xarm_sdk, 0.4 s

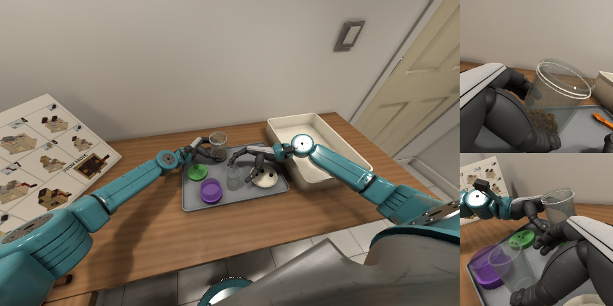R 436 -197 884, -23 81 -54, 96 28 0, 72, tips 15 3 124, 21 91 126, 4 91 126. L 579 -171 867, -21 -86 -47, -97 24 0, 59, tips 15 -8 124, 21 -82 125, 4 -83 125. Base. Head -24 47. Camera 152 -33 1332, 62 -28 -73, -41 -91 0
right.set_servo_cartesian([435.8, -197.5, 883.6, 179.7, -57.6, 106.4])
right.set_gripper_position(640)
right.move_thumb(15.0, 3.3, 124.4)
right.move_index(20.8, 90.5, 125.5)
right.move_middle(4.0, 90.8, 125.6)
left.set_servo_cartesian([579.2, -170.6, 866.7, 179.9, -61.8, -103.9])
left.set_gripper_position(522)
left.move_thumb(15.3, -8.3, 124.4)
left.move_index(21.4, -81.9, 125.5)
left.move_middle(4.3, -82.6, 125.3)
base.move(0.0, 0.0, 0.0)
head.move(-24.3, 47.3)

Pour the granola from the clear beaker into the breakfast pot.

right.set_servo_cartesian([437.2, -186.8, 967.5, 175.8, -49.5, 115.2])
right.set_gripper_position(787)
right.move_thumb(15.0, -5.7, 124.4)
right.move_index(20.9, 98.5, 125.5)
right.move_middle(3.9, 98.8, 125.6)
left.set_servo_cartesian([579.1, -170.5, 866.7, 180.0, -61.8, -104.0])
left.set_gripper_position(392)
left.move_thumb(17.1, -39.3, 119.4)
left.move_index(20.7, -61.0, 122.4)
left.move_middle(4.4, -70.8, 123.2)
